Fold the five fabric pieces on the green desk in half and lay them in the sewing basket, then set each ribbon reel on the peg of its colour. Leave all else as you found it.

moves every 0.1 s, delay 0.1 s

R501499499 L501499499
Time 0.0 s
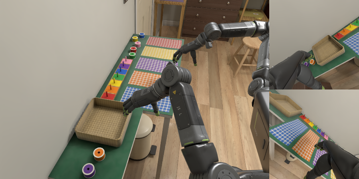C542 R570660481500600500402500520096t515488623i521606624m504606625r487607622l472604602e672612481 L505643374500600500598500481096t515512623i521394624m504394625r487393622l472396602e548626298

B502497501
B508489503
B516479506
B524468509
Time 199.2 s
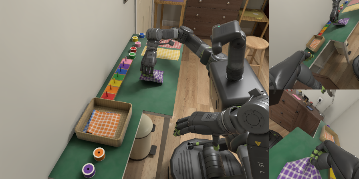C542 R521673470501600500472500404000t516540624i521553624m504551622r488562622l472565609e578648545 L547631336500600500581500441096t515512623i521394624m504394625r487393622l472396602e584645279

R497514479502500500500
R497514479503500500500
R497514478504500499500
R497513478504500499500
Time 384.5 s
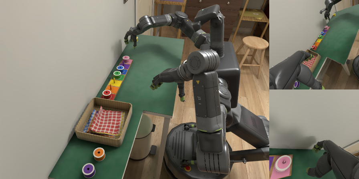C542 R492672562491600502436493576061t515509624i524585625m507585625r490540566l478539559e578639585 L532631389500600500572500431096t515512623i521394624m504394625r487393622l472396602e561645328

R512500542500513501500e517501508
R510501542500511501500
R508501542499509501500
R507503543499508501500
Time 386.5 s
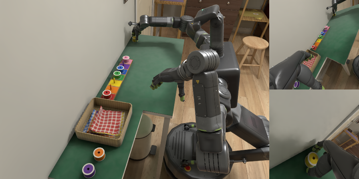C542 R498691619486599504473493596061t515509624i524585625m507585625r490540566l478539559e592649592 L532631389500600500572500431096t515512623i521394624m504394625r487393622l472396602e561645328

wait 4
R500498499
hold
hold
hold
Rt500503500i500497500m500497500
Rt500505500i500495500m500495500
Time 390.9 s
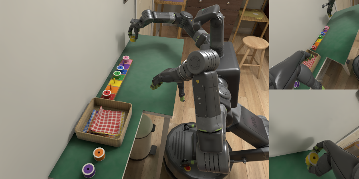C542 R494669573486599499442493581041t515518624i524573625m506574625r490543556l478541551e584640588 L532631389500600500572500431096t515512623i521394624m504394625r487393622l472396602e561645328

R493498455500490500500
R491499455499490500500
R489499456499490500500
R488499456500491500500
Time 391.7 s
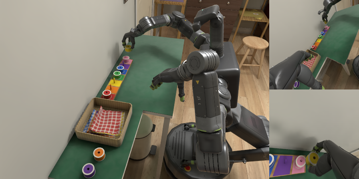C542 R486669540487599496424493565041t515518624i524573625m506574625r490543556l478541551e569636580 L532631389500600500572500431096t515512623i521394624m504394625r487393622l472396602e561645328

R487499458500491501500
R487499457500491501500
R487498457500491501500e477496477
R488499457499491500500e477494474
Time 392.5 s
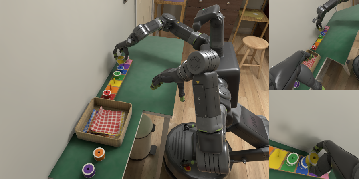C542 R475669503489599493410493543041t515518624i524573625m506574625r490543556l478541551e548634558 L532631388500600500572500431096t515512623i521394624m504394625r487393622l472396602e561645328

R487499457499491500500e482498470
R487498457500491500500e483497468
R488500460500492501500e485499470
R491504465500493501500e487503474
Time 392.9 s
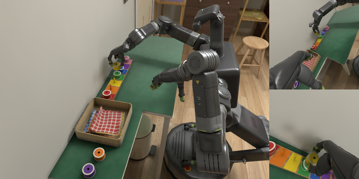C542 R469669486490599491405493532041t515518624i524573625m506574625r490543556l478541551e542633546 L532631389500600500572500431096t515512623i521394624m504394625r487393622l472396602e561645328

R494510477499495501500
R497514488
R500514497
R501507500500500500500
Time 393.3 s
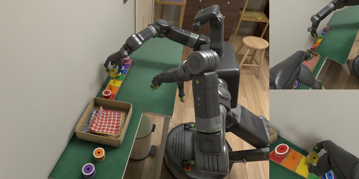C542 R466673477490599490404493526041t515518624i524573625m506574625r490543556l478541551e539636542 L532631389500600501572500431096t515512623i521394624m504394625r487393622l472396602e561645328

hold
hold
hold
hold
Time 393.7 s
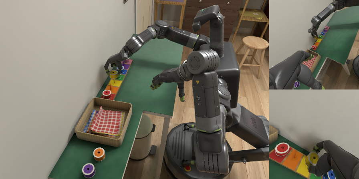C542 R466675477490599490404493526041t515518624i524573625m506574625r490543556l478541551e539636542 L532631389500600501572500431096t515512623i521394624m504394625r487393622l472396602e561645328

hold
R501499502
R501499503
hold
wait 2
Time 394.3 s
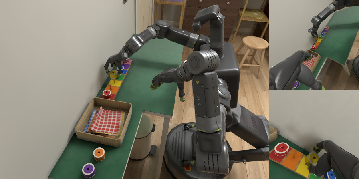C542 R466675477490599490404493526041t515518624i524573625m506574625r490543556l478541551e539636542 L532631389500600501572500431096t515512623i521394624m504394625r487393622l472396602e561645328

R502500500
R502502499
R502504499
R501506500
R501507501
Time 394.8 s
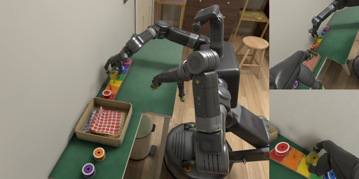C542 R467676477490599490404493526041t515518624i524573625m506574625r490543556l478541551e539637542 L532631389500600501572500431096t515512623i521394624m504394625r487393622l472396602e561645328

R501508501
R502509501
R502510501
R501511501
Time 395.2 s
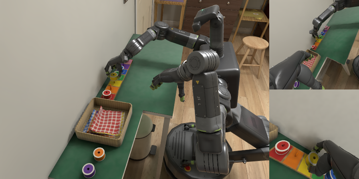C542 R467680477490599490404493526041t515518624i524573625m506574625r490543556l478541551e539639543 L532631389500600501572500431096t515512623i521394624m504394625r487393622l472396602e561645328

R501511501
R501511500
R501510500e499503499
R501507500
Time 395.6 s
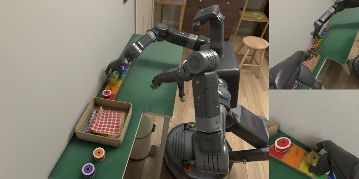C542 R467684477490599490404493526041t515518624i524573625m506574625r490543556l478541551e538642543 L532631389500600501572500431096t515512623i521394624m504394625r487393622l472396602e561645328

R501504501
hold
hold
hold
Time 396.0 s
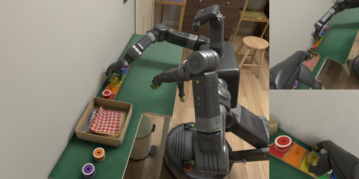C542 R467687477490599490404493526041t515518624i524573625m506574625r490543556l478541551e538642543 L532631389500600501572500431096t515512623i521394624m504394625r487393622l472396602e561645328

Rt500509499i499495500m500495499
Rt500503500i500498500m500498500
Rt500499500i500501500m500501500
Rt500499500
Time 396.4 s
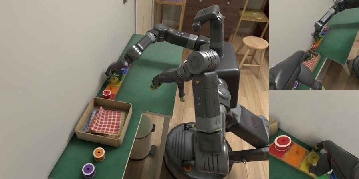C542 R467687477490599490404493526043t515517625i524574626m506575625r490543556l478541551e538642543 L532631389500600501572500431096t515512623i521394624m504394625r487393622l472396602e561645328

Rt500499500i500502500m500502500
Rt500498500i500503500m500503500
Rt500495500i500506500m500506500r500499501l500499501
Rt500494500i500507500m500507500r500500503l500499504
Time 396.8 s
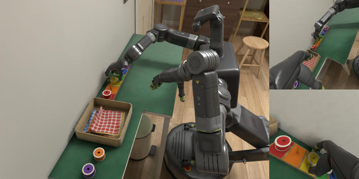C542 R467687477490599490404493526047t515515625i524577625m506578625r490543556l478541551e538642543 L532631389500600501572500431096t515512623i521394624m504394625r487393622l472396602e561645328

Ri500506500r500499504l500499503
Rr500497504l501498503
Rr500497504l501498503
Rr500499504l501499503
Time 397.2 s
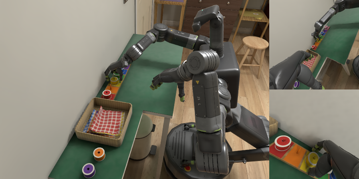C542 R467687477490599490404493526059t515510625i524584625m506584625r490540561l478539555e538642543 L532631389500600501572500431096t515512623i521394624m504394625r487393622l472396602e561645328

Rr500500502
Rr500500502l500500502
Rr500500502
hold
Rl500501501
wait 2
Li501500500r500508501l500501501
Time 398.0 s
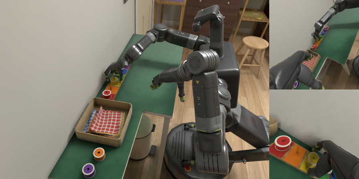C542 R467687477490599490404493526059t515509625i524584625m506584625r490540566l478539560e538642543 L532631389500600501572500431096t515512623i521394624m504394625r487393622l472396602e561645328

Li502500500m501500500r500538496l502520507
Li502500500m502500500r502562471l505552498
Lr502552450l507561471
Lr503524453l505539452
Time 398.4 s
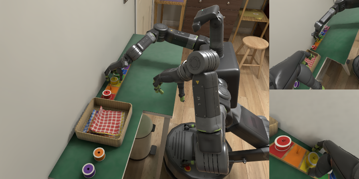C542 R467687477490599490404493526059t515509625i524584625m506584625r490540566l478539560e538642543 L532631389500600501572500431096t515512623i523394624m506394625r489456592l477450598e561645328

Ll502512465
Ll500499484
Lr500500498
R501495500 L499500500500499500500t500495501i500509501m500506500r500499499l500499497
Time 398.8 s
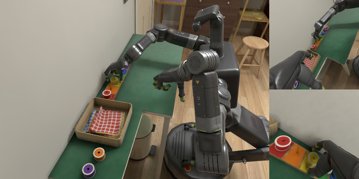C542 R467687477490599490404493526059t515509625i524584625m506584625r490540566l478539560e538642543 L532631389500600501572500431096t515512623i523394624m506394625r490460567l479461561e561645328

R502488500 L494502497500498500500t500489501i500514501m500511500
R502478500 L488505494500496500500t500489501i501513500m500512500
R503470501 L482508492500495500500t500488500i501511500m500512500
R506466505 L478510490500493500500t500489500i500505500m500510500
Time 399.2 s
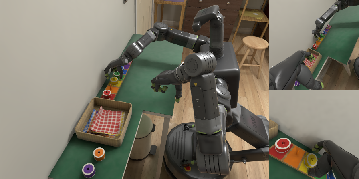C542 R467681477490599490404493526059t515509625i524584625m506584625r490540566l478539560e539640543 L529632387500600501575500433078t515501624i524410625m506406625r490459566l478461560e562646327

R512464511e508480508 L475511489499492500500t500494500i500504500m500505500
R520470519501501499500 L473512488499492501500t500495500i500503500r500500499
R527478525502501498500 L472512488500492501500t500484499i499509500m500507499r500500497l501500498
R531488529502501497500 L473512487500492501500t500495500i500503500m500503500r500500499l501500500
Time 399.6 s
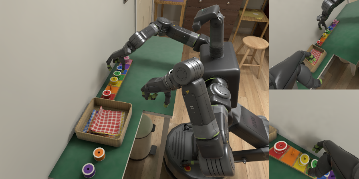C542 R474668483491599491404494527059t515509625i524584625m506584625r490540566l478539560e543632549 L517638381501600500582500442057t515488624i524418625m506415625r490459565l479461559e565648326

R532491530502500497500 L472512487500491501500t500504500i500497500m501500500r500500501
R532492530502501497500 L472512488500491501500l500500501
R532492530503501498500e520493525 L473512488500492500500
R532493530503501498500e522494526 L473512488499492500500
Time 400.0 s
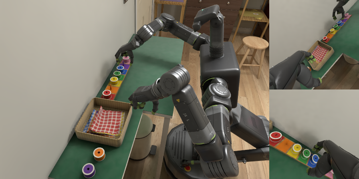C542 R486665495494600494404496528059t515509625i524584625m506584625r490540566l478539560e551631560 L505643376501600501588500453061t515491624i524415625m507415625r490460566l479461560e566649326

R532493530502500497500e523497526 L473512488499492501500
R532493531502500497500e524498525 L472512488499491501500
R531492531502501497500e526496524 L473512487500492501500
R532493531502501497500 L472512487500492501500
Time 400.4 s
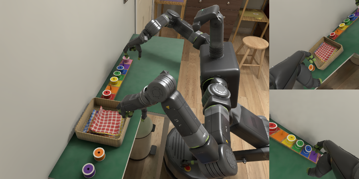C542 R498663507497600498404498528059t515509625i524584625m506584625r490540566l478539560e561629571 L494649371501600500593499463062t515492624i524415625m507415625r490459566l479461560e564650326

R532493531502501497500 L472512487500491501500
R530494532 L473513489499491500500
R528494534501501499500 L473514489499490500500
R527495535501501499500 L474515489500491501500
